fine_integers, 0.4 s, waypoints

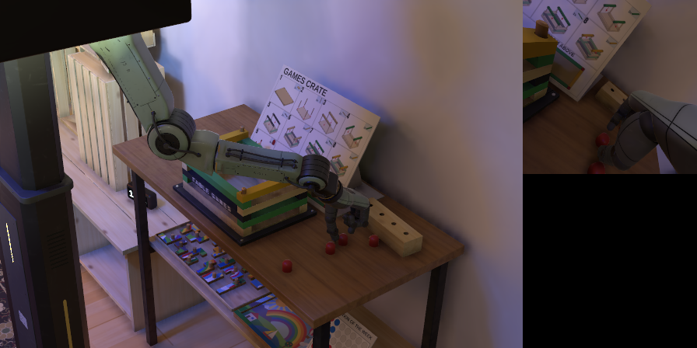R 574 -330 38, 0 0 -100, 100 -2 0, 19, tips 19 30 148, 20 83 150, 8 52 89, -13 49 79. Base. Camera -665 -1613 1289, 52 68 -52, 80 -60 0
57385,-33030,3793,22422,21973,-59,1890,1939,2978,14847,2032,8321,15016,754,5235,8907,-1329,4892,7915,0,0,0

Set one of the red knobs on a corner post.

57464,-33044,2214,22415,21937,-65,1854,1950,2959,14849,2012,8225,15006,791,5234,8908,-1326,4888,7885,1,0,-1
